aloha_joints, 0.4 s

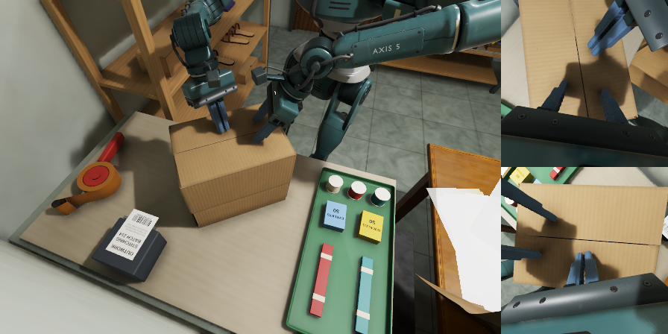R joints 74 5 -62 63 73 -85 -29, 565 50 246, 7 37 -93, 99 -17 1, 4. L joints 112 43 -122 108 91 -40 18, 509 118 246, 36 -37 -86, -73 -68 -1, 62. Torso joints 470. Base. Camera 834 407 682, -42 -41 -81, -69 72 -1
[1.950, 0.751, -2.129, 1.890, 1.580, -0.691, 0.309, 0.56, 1.290, 0.089, -1.079, 1.093, 1.280, -1.491, -0.511, 0.04, 0.470, 0.000, 0.000, 0.000]

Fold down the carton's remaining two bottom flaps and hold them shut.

[1.929, 0.738, -2.134, 1.868, 1.590, -0.691, 0.295, 0.56, 1.223, 0.245, -0.984, 1.325, 1.189, -1.422, -0.048, 0.53, 0.470, 0.000, 0.000, 0.000]
